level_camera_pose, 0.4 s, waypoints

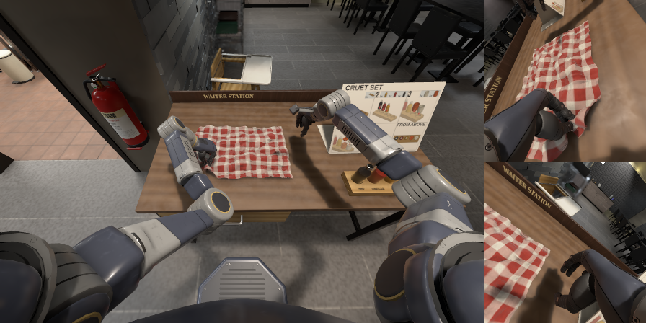R 253 528 546, 0 100 0, 0 0 100, 40, tips 15 19 124, 24 74 125, 7 74 125, -10 40 66, -22 39 59. L -152 624 442, -13 99 -8, -86 -15 -49, 0, tips 15 -37 125, 26 -50 126, 7 -51 125, -10 -43 56, -22 -41 51. Base. Head 0 54. Camera 1451, 0 81 58, 100 0 0
R563632386500600500500500600040t500500500i500500500m500500500r500500500l500500500 L462656360487599492414485451000t500500500i500500500m500500500r500500500l500500500 B500500500 E500500

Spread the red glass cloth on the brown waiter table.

R563632387500600500500500600041m500501500l500500499 L463657360492600496413491451000t504465483i493516492m498513493 B501500500
